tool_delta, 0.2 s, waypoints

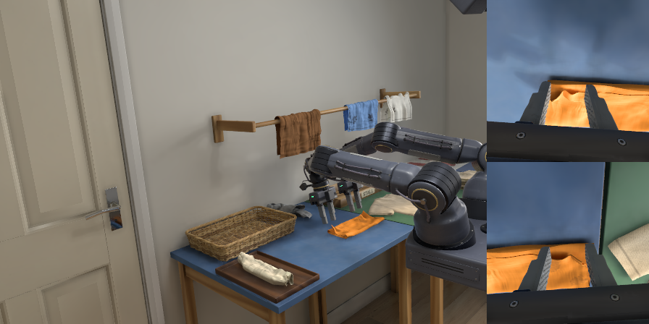R 425 583 1703, 15 97 -19, 76 0 64, 40. L 287 583 1585, 15 97 -19, 77 0 64, 40. Base. Camera 631, -2 20 98, 100 9 0

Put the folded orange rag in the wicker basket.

R499501487500510500500 L499499487500510500500 B500499500
